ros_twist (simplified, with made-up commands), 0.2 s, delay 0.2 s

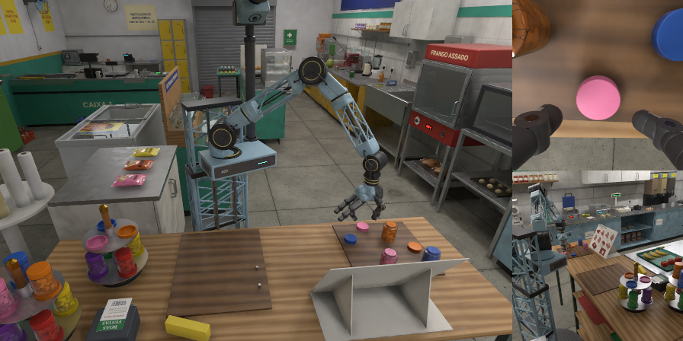R 588 460 80, 0 0 -100, -41 -91 0, 67, tips 0 -46 176, 30 124 157, 0 44 178, -30 124 157. Base. Camera 1375 -521 899, -79 42 -45, 47 88 0

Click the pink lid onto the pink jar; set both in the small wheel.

twist: {linear: {x: 0.001, y: 0.001, z: -0.081}, angular: {x: 0.00, y: 0.00, z: 0.00}}
gripper: {position: 0.067}
thumb: {thumb_x: 0.000, thumb_y: 0.000, thumb_z: 0.000}
index: {index_x: 0.000, index_y: 0.000, index_z: 0.000}
middle: {middle_x: 0.000, middle_y: 0.000, middle_z: 0.000}
ring: {ring_x: 0.000, ring_y: 0.000, ring_z: 0.000}
cmd_vel: {linear: {x: 0.000, y: 0.000}, angular: {z: 0.00}}
